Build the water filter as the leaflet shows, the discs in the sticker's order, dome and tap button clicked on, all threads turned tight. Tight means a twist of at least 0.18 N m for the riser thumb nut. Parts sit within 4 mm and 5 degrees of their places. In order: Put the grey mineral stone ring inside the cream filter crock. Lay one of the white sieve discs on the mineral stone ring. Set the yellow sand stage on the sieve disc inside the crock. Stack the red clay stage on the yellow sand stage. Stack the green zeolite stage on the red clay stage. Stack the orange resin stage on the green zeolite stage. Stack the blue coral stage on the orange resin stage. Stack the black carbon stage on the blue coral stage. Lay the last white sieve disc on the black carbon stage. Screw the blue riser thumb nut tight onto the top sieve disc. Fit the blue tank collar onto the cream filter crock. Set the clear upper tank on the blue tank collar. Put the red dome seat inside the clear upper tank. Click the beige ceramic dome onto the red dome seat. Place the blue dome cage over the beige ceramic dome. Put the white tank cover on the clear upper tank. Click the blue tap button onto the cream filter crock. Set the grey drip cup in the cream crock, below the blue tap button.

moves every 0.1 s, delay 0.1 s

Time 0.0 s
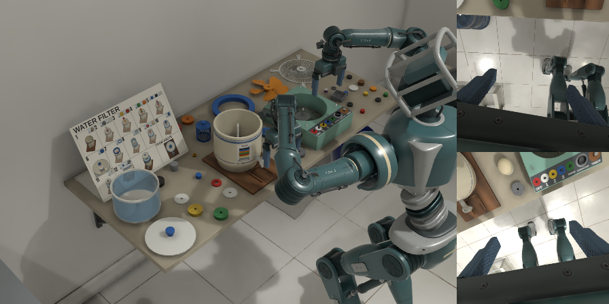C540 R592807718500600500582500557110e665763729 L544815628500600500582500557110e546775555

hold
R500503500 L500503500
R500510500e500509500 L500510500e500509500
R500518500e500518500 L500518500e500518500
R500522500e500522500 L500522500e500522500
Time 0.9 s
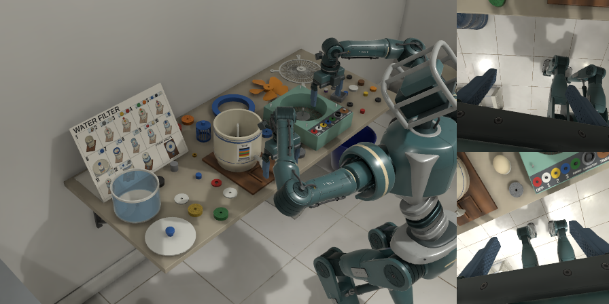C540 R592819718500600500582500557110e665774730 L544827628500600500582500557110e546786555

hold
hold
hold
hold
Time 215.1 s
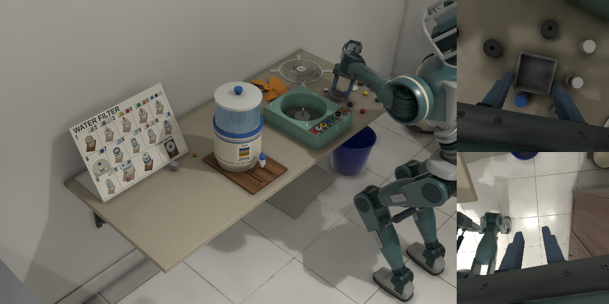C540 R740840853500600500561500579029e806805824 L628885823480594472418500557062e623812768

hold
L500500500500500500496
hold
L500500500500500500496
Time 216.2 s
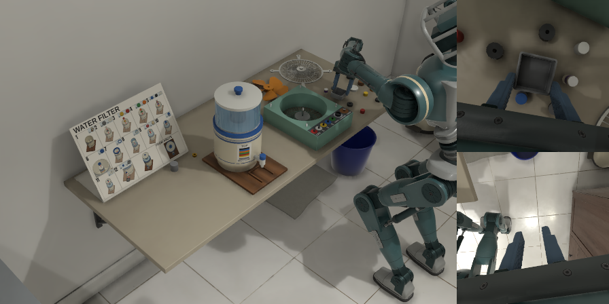C540 R740840853500600500561500579029e806805824 L627878823479594473420500560055e619804766

L478462476500513500500
L474467469499514500500
L472473464499514500500
L471477462500514500500
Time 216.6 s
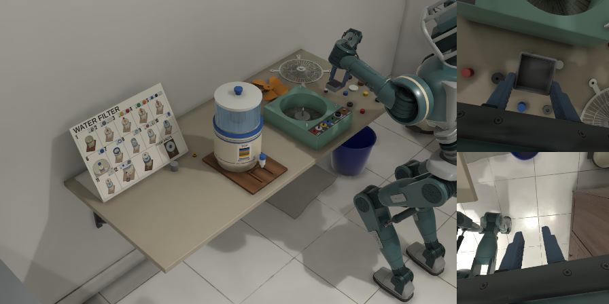C540 R740840853500600500561500579029e806805824 L617862812474594478434499575055e604792753

L471481460500514500500e470481455
L471484459499513500500e474484454
L472487458499513500500e477488452
L473490457499514500500
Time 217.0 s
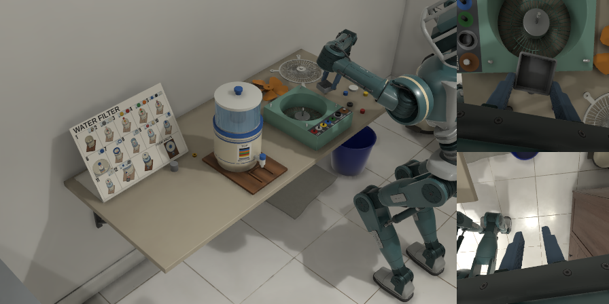C540 R740840853500600500561500579029e806805824 L606855796470594483449499586055e595787737

L473492456499514500500
L474494455500514500500
L475496455500514500500
L476497454500513500500
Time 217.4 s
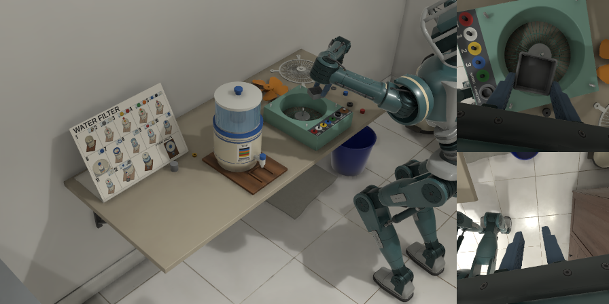C540 R740841853500600500561500579029e806805824 L594851777467594490469499595055e586786713

L477499454499513500500e498511438
L478501454499514500500e503516438
L478503454500514501500e509521437
L479504453500514501500
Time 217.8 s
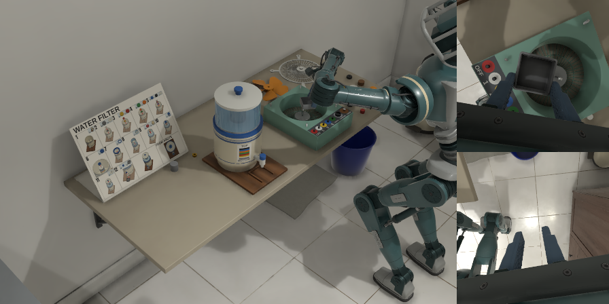C540 R740840853500600500561500579029e806805824 L584850757466594497489500599055e585791686

L481505453500514500500
L481507452499513500500
L481509452499513501500
L481510453500514501500
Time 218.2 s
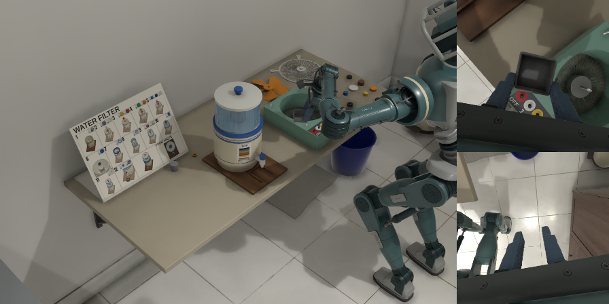C540 R740840853500600500561500579029e806805824 L574853733466594505513500599055e597810653

L482512453500514501500
L482514453499514501500e544534466
L482515454499514501500e542529474
L482516455500514501500e540521479
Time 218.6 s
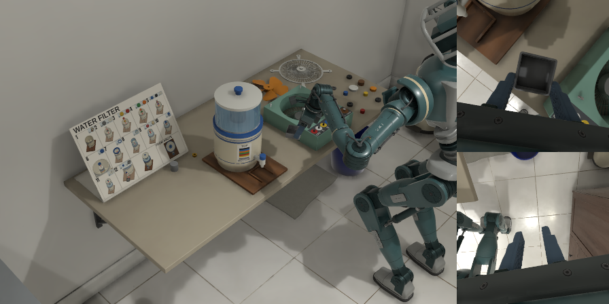C540 R740840853500600500561500579029e806805824 L566859712468594512533499594055e616825638

L482518455500514501500e535516485
L480520456499514501500e528512489
L478521458499514501500e519508494
L475521460499514501500e511504497
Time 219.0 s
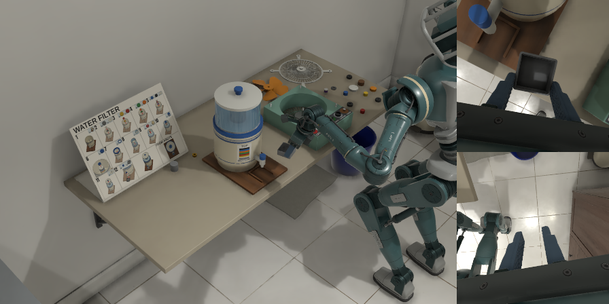C540 R740841853500600500561500579029e806805824 L558868693471594518552499585055e629831632

L473522465499513500500e501501500
L472521470499512500500e493500503
L476515479500510501500
L483509487500507501500
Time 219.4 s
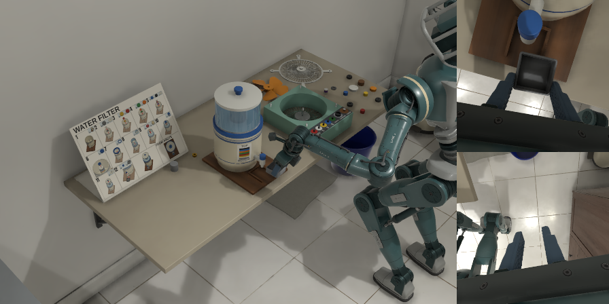C540 R740840853500600500561500579029e806805824 L546877678475594523568499574055e627831633

L491505494
hold
hold
hold
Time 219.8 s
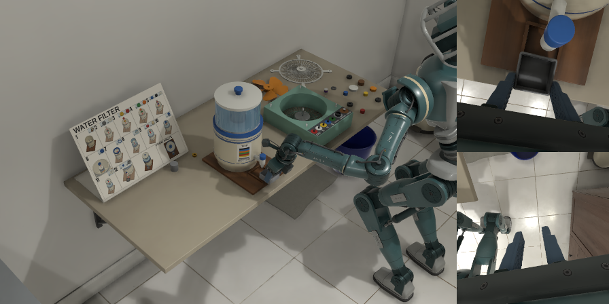C540 R740840853500600500561500579029e806805824 L543879676476594525571500571055e626831634

L500504504499501499500
L499508507498501499500
L495508510
L490505512
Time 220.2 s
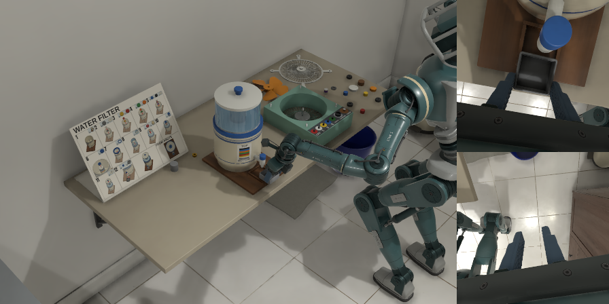C540 R740840853500600500561500579029e806805824 L543880677477594523571500570055e625830634

L486503514
L485501515
L488501512e486497508
L491501508
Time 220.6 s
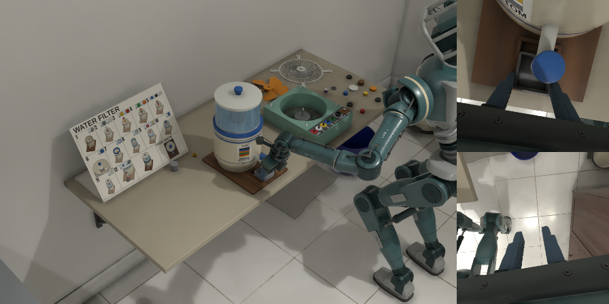C540 R740840853500600500561500579029e806805824 L537882684477595523571501570055e616827638

L496501504
L499500502
hold
hold
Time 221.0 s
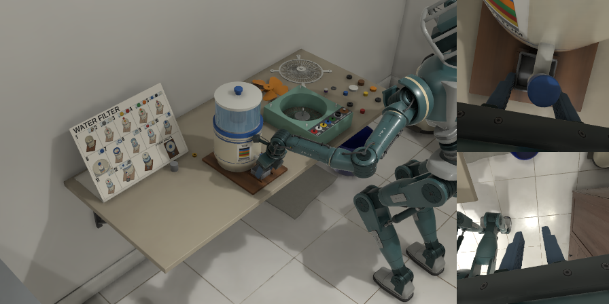C540 R740840853500600500561500579029e806805824 L535882685477595523571501570055e615827639

L500500500500500500511
hold
hold
hold
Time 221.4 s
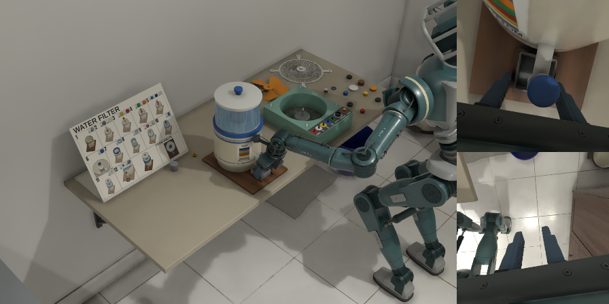C540 R740840853500600500561500579029e806805824 L535882685477595523571501570066e615827639

L500498500
L502490498
L505481495
L509473495499500499500
L513469498498501498500e505501497
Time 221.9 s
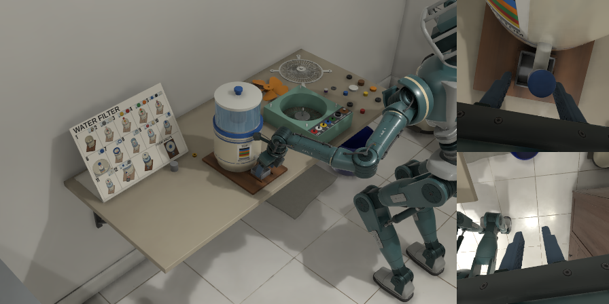C540 R740840853500600500561500579029e806805824 L537876684477595523571501570066e617826637

L521468507497501497500
L527470517496502496500
L529475527495502496500
L529481534495502496500e488492506
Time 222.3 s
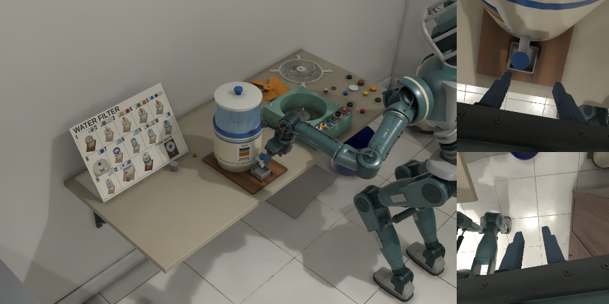C540 R740840853500600500561500579029e806805824 L546863689481596519573501569066e617824637

L527488536496502496500e485492509
L523492535497502496500e483491511
L517495527498502497500
L511497519498502497500
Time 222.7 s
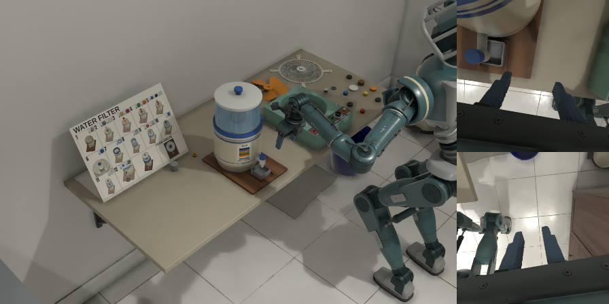C540 R740840853500600500561500579029e806805824 L556858702486598513574501567066e612822640

L506499509
L502500503
hold
hold
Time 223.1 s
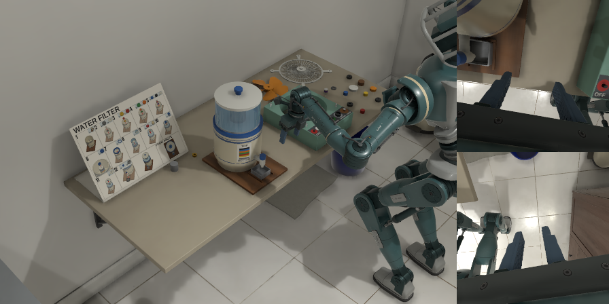C540 R740840853500600500561500579029e806805824 L559857707489599512575501566066e609820642

hold
hold
hold
hold
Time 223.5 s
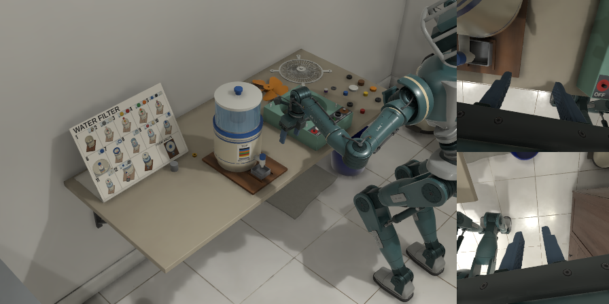C540 R740840853500600500561500579029e806805824 L559857707489599512575501566066e609820642

hold
hold
hold
hold
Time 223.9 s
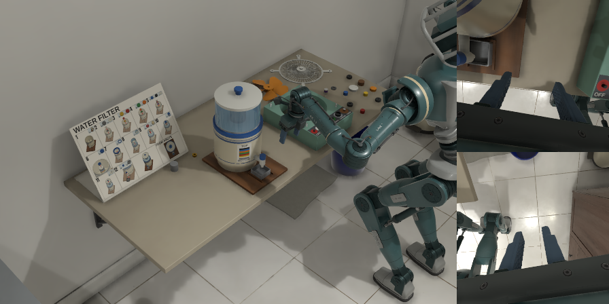C540 R740840853500600500561500579029e806805824 L559857707489599512575501566066e609820642

done
